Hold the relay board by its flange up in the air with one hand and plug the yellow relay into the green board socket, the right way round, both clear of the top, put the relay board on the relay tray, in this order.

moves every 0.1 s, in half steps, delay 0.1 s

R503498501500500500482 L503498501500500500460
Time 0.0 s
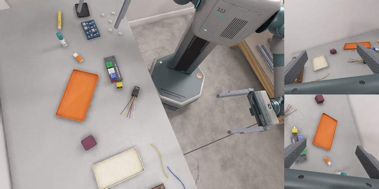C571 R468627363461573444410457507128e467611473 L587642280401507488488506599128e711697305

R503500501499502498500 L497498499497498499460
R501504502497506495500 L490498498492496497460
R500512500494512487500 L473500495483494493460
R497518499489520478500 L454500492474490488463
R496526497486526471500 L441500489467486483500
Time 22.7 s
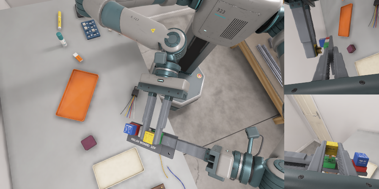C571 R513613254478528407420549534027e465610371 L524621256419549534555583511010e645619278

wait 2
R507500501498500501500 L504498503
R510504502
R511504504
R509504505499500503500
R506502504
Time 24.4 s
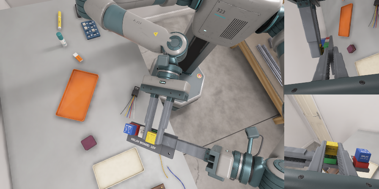C571 R515616254477527406419548534027e466611370 L524621256419548534554583512010e645620278

L496486502501498506500
hold
hold
R514510502509494496500 L496484502
R516512501513490496500 L495482503
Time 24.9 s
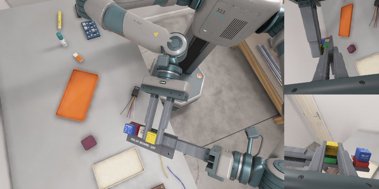C571 R515616254478528407419549534027e466611371 L524621256419548534555583512010e644620278

R516512501511492504500 L495480503
R518510505502496513500
R517510507491504509500
R515510508486508498500
R513514505493506486500
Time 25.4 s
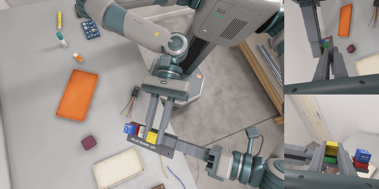C571 R515616254475523406419547534027e466612370 L524621256420549534555582511010e644619279

R513516503505498478500
R513514500515490486500
R518514500521484497500
R519512502514488511500
R520510504504494518500
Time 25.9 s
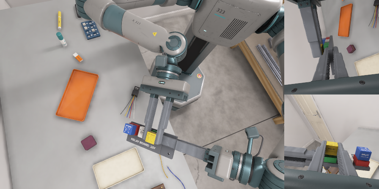C571 R515616254479530407419548534027e465611371 L524621256420549534555583512010e644619279

R518510505493502512500
R516512505487506502500
R513514505494504487500
R513516503505498478500
R514514502514490484500
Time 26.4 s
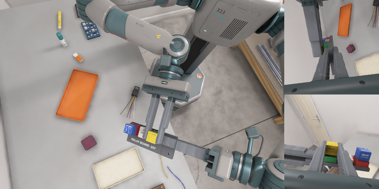C571 R515617254475524406421551534027e466613369 L524621256420549534556582511010e644619279

R518514500521486497500
R521512501514488511500
R521510503504494518500
R518512505493502512500
R514512506487506500500
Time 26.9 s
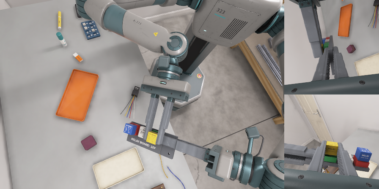C571 R515617254477527406418546533027e466612370 L524621256420549534555583511010e644619279

R513514505494504487500
R513516505506498479500
R516516501515490486500
R518514500521486497500
R519512502513488509500
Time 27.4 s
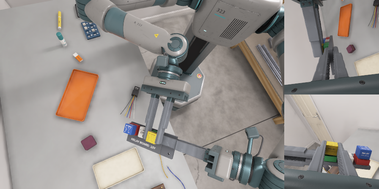C571 R515617254479530407420550534027e466612370 L524621256420549534555582512010e644619279

R520510504503494516500
R518512505494500510500
R516512505491504500500e505510487
R513514505497502490500e503508492
R513514503505498487500
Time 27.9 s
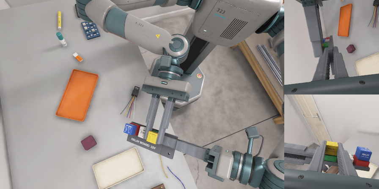C571 R515617254476525406420549534027e466612369 L524621256420549534556582511010e644619279

R514514502511494490500
R516512501512490497500
R517512503509492505500
R517510503504494507500
R517512503500498504500
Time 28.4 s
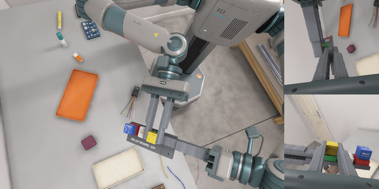C571 R515617254478527406419548533027e466612370 L524621256420549534555583512010e644619279

R515512504500500500500
hold
R515512504504498498500
R513508503 L497486504
R510504502 L502490504502498504500
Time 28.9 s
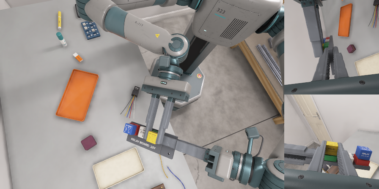C571 R515617254477527406419548534027e466612370 L524621256420549534555583511010e644619279

R507500501502498499500 L504496505501498502500
R503494501 L506500504500500500500
L506502504
hold
R503496501 L504500505
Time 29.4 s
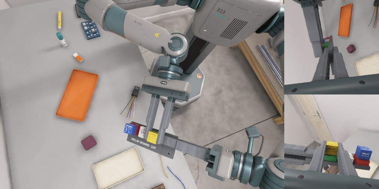C571 R516617254478528406419548533027e466612370 L525621256419549534555583512010e645619278

L504498503
R503496501
hold
hold
R504498500500500500513
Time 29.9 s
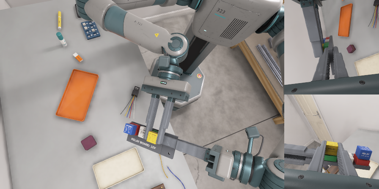C571 R516617254478528406419549534027e466612370 L524621256420549534555583512010e645619278

hold
L504496503
R504498503 L504494503499500503500
R503496505
R504494507
R503482525
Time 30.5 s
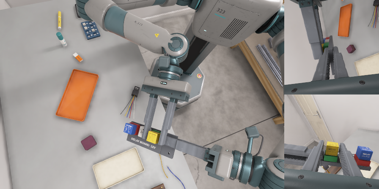C571 R516617254478528407419549534040e466612370 L524621256420549534555583511010e645619278

R504466549
R498460563503502496540 L499500503499498503500
R486468558508506489540 L494502505495496504500
R475488539515510481536 L481512507487494511500
R460510518523514473500 L466524508479488517500
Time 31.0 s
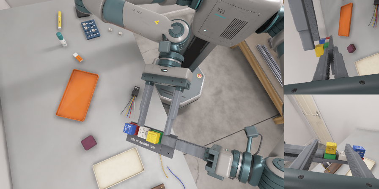C571 R514612263477531408422551536090e463608376 L524622256419549532554584510010e646621278

R453524503527516469500 L453534508471484523500
R449532496531520467500 L445538511466482526500
R447534497531522467500 L443538515461482526500
R448532499532524469500 L442536517460480524500
R448532499530524470500e513488480 L441536516460478522500
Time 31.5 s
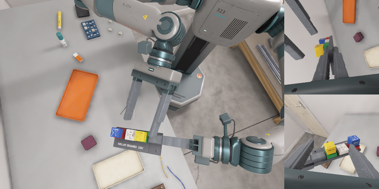C571 R504618263475553419439557556090e464606376 L513630258410541512541591496010e651629276

R448532499530526470500 L443538515459478520500
R451530500529526472500 L445536516462480519500e484484503
R455526500526524476500 L452530517466482517500e480486505
R462522499523522480500e512500479 L458526518469484513500e468522507
R462522499522524480500e518496469 L462526519470486512500e460568509
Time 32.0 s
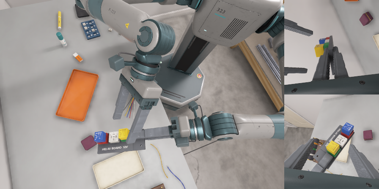C571 R493624263475573437462553576090e467604372 L501638259405530487532592477010e649628277

R460524500524526481500 L461526517470484511500
R462522501523526484500 L468518511474484511500
R470518502518520487500 L478510506482488509500
R483510502512514492500
L499498503
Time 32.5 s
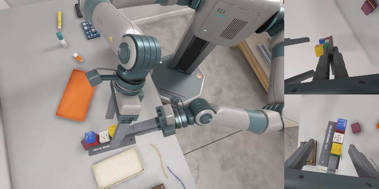C571 R485629262476585454482543588090e470603366 L494643261406521473530588464010e641643279

R499498503
hold
hold
R503500501500500500490
R499514494
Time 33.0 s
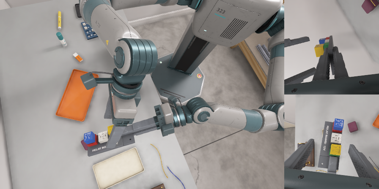C571 R484630262476586455483542589080e471603366 L493643261406521473530588464010e641643279

R495530485
R489546478
R487554473
R488552475 L503496501498500501500
R489544478
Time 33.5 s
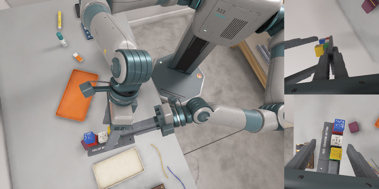C571 R482638258476586455483542589080e470608364 L493643261406521473530588464010e641643279

R492532484
R497522488
hold
R502504499 L504496503
hold
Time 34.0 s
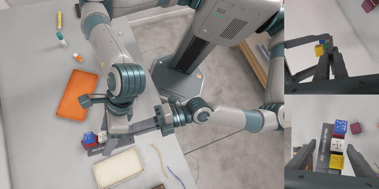C571 R480643255476586455483542589080e470610363 L493643261406521473530588463010e641643279

hold
R503498501500500500460
R503498501500500500460
R503498501500500500460
R504496503500500500490
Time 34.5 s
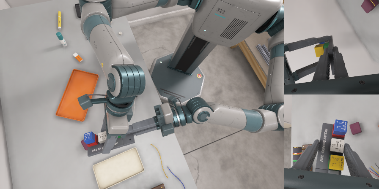C571 R480644255476586455483542589063e470610363 L493643261406521473530588463010e641643279

R504496503500500500490
R504496503500500500490
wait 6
R504496503
hold
hold
L503496501500500500530
hold
hold
L504498503
L506498504
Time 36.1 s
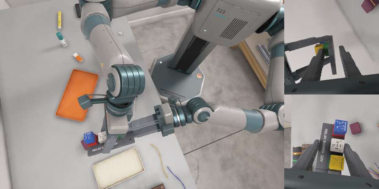C571 R480644255476586455483542589063e470610363 L493643261406521473530588463040e641643279

L512496505
L534492510
L571484521
R501498506501498502500 L592478528
R495504516502494504500 L596476527
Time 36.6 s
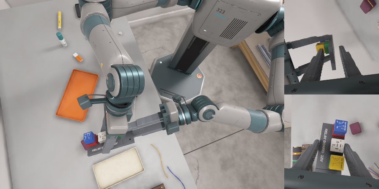C571 R480644255476586455483542589063e470610363 L502641264406521472530588463040e649644277

R479518535504486507500 L573480522
R458538559506474513500e459526562 L545488514
R439554579508466516500e448532588
R430562593510460520500 L507496505
R428564598510456520500
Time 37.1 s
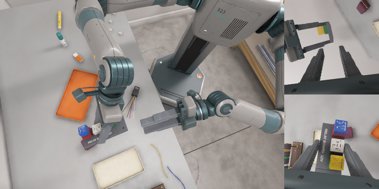C571 R471652266476586454464536586063e462615376 L511639266406521473530588463040e657644276

R430566597511456522500
R430564597511456522500
R430564597511456522500
R429566600511456522500
R427566601509456522500
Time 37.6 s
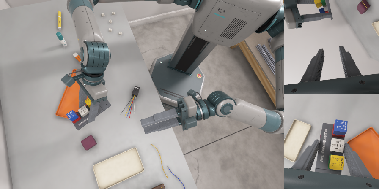C571 R455666286478585453434523572063e453624400 L511639266406521473530588463040e657644276

R426566599509456522500
R428566598509456522500
R430566597511456522500
R432568593510458520500
R443572579507464519500
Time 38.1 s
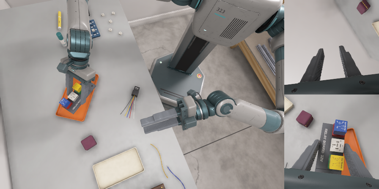C571 R438682307480585451411506546063e451630423 L511639267406521473530588463040e657644276

R458580559504474513500
R476580537503484510500
R489572519
R497554508
R502530504
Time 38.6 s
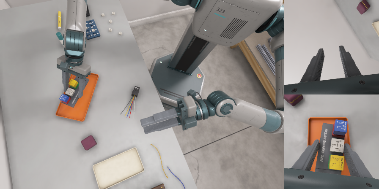C571 R434696312480585451407500538063e451634431 L511639266406521473530588463040e657644276

hold
hold
hold
R503504501
R503514501
R503532501
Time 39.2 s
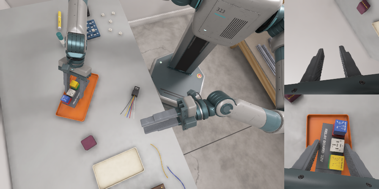C571 R434699313480585451407500538063e451635431 L511639267406521473530588463040e657644276

R504544503500502500500
R504546503e497504490
R504536503
R503522501
R502514504
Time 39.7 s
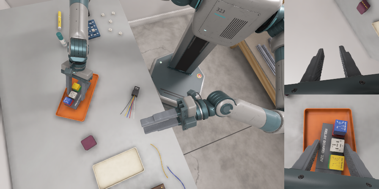C571 R434707313480585451408500538063e451636430 L511639266406521473530588463040e657644276

R501504502
hold
hold
hold
R501498502499500498515
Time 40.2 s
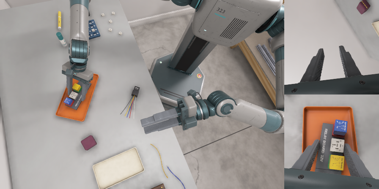C571 R434708313479585451408500538063e451636430 L511639267406521473530588463040e657644276

R501496502
hold
R504490503
R507472510
R511448519500500500522
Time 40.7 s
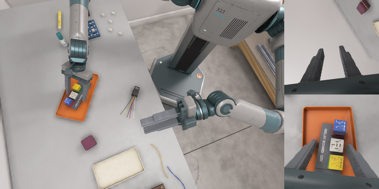C571 R434707313480585451408501538078e451635431 L511639266406521473530588463040e657644276

R517420530
R519398539
R522386545
R522384545
R519404538
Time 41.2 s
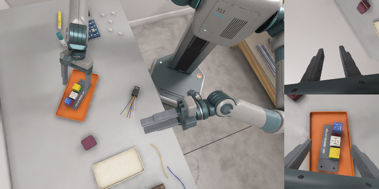C571 R437686321480585451408501538100e452632439 L511639267406521473530588463040e657644276

R513432527
R510462515
hold
hold
hold
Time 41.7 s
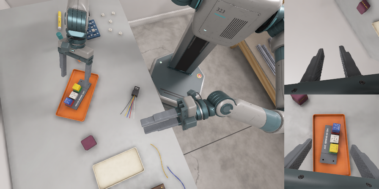C571 R438680324480585451408501538100e453631442 L511639266406521473530588463040e657644276

hold
hold
hold
hold
hold
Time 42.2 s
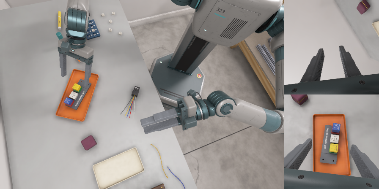C571 R438680324480585451408501538100e453631442 L511639267406521473530588463040e657644276

hold
hold
hold
hold
hold
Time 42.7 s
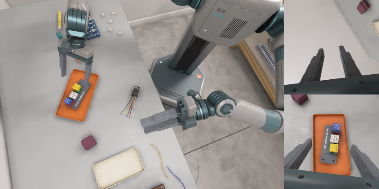C571 R438680324480585451408501538100e453631442 L511639267406521473530588463040e657644276

done
